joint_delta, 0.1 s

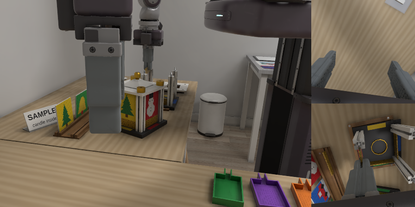R joints -6 25 42 113 -11 0 -57, 320 -160 131, 0 0 -100, -96 27 0, 2. L joints 43 56 -12 98 0 38 -43, 398 504 216, 0 0 -100, 0 100 0, 94. Torso joints 831. Base. Camera 372 799 314, -8 -94 -32, -100 8 3

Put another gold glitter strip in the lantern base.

R500497524479502499498498 B500500500
